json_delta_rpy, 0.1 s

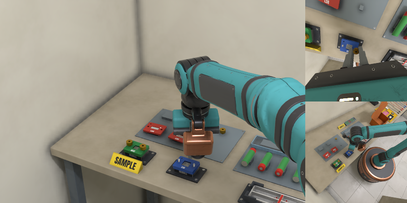R 571 25 65, 0 0 -100, -26 -96 0, 17. Camera -350 348 806, 83 -20 -51, -25 -97 -4

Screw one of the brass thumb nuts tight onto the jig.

{"arm": {"position": {"x": -0.2, "y": 0.5, "z": -2.3}, "grip": 0.08}}
